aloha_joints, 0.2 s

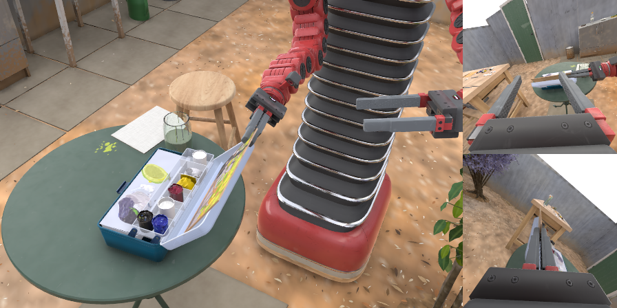R joints -11 -3 -8 29 0 -6 133, 640 -54 192, 99 15 -1, 13 -85 51, 2. L joints 76 15 -32 11 46 -35 93, 665 164 345, 38 -91 -13, -91 -35 -23, 80. Torso joints 652. Camera 1256 246 741, -66 -37 -65, -49 87 0
[1.335, 0.268, -0.555, 0.199, 0.796, -0.607, 1.615, 1.00, -0.188, -0.049, -0.145, 0.508, -0.001, -0.105, 2.321, 0.02, 0.652]

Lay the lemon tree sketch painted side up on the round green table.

[1.334, 0.267, -0.554, 0.199, 0.795, -0.607, 1.613, 1.00, -0.205, -0.046, -0.142, 0.531, -0.031, -0.139, 2.326, 0.00, 0.653]
